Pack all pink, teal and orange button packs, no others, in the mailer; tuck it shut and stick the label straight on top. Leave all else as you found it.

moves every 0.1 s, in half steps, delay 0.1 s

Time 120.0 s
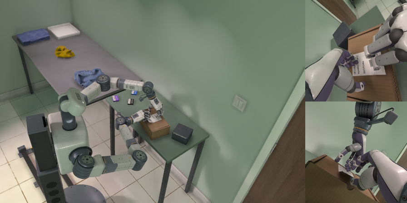C540 R521827603570561537552421532019t514528625i524562625m506562625r490541565l478540558e509820501 L534829617492598518419483556055t515490624i521421625m504417625r488416622l472414609e440781636

Rt501503499 Li499483500
R497500499 Li500484499
R497502499t500501500e503494501
R497504499 Li501490499
Rt500500501 Li501491499
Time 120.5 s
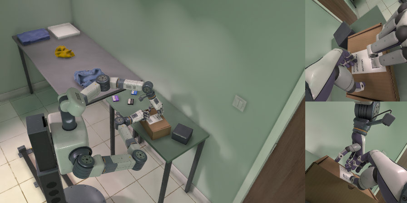C540 R520826603570561537552421532016t515531624i524562625m506562625r490540566l479540559e509819501 L534829618493598518418484555059t515490624i519413625m504417625r488416622l472414609e440781636

R503504501 Li502492500
Li502493500
Li502493500
Li502494500
Li502494500
R505504502 Li503495500
R507504501
R507504501 Li503496500
L500520500
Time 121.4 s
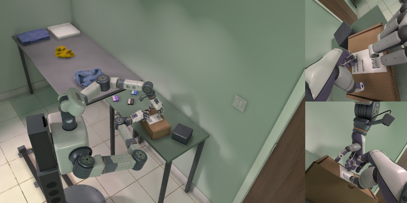C540 R520827602570561537553421532016t515531625i524562625m506562625r490540566l479540559e509819501 L534829618493598518418484555059t515490624i521414625m504417625r488416622l472414609e440781636

Li502497501
Li502497501
R501502502t500498500i500502500m500502501 Li502497501
R481500489t500497500i500504500m500504501 L498506501i502497500
R453494472t500499500i500502500m500502500 L498488501t500503500i502495500m500497500r500497500l500498500
R447484455t500488500i500513500m500513500e504502489 L500478496502494504500t500509500i502488499m500491500r500491500l500494499
